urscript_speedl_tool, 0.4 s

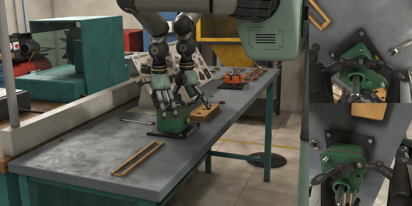R 114 418 1564, 0 100 1, 97 0 -23, 14, tips 0 -18 129, 23 84 143, 0 14 130, -23 88 140. L 7 418 1504, -1 100 0, -40 -1 92, 14, tips 0 18 129, 23 -88 140, 0 -14 130, -23 -90 139. Base. Camera 511, -1 25 97, 100 4 0

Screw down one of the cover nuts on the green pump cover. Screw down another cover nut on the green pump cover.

speedl(in_tool([-0.001, 0.001, -0.003, 0.00, 0.00, -1.12]), a=5) # right
rq_move(236) # right
set_thumb([0.000, 0.008, 0.000]) # right
set_index([0.000, 0.040, -0.029]) # right
set_middle([0.000, -0.002, 0.003]) # right
set_ring([0.000, 0.037, -0.029]) # right
speedl(in_tool([-0.003, 0.002, 0.000, 0.01, 0.01, -1.12]), a=5) # left
rq_move(237) # left
set_thumb([0.000, -0.009, 0.000]) # left
set_index([0.000, -0.032, -0.025]) # left
set_middle([0.000, 0.004, 0.000]) # left
set_ring([0.000, -0.029, -0.024]) # left
set_base([0.000, 0.000, 0.000])
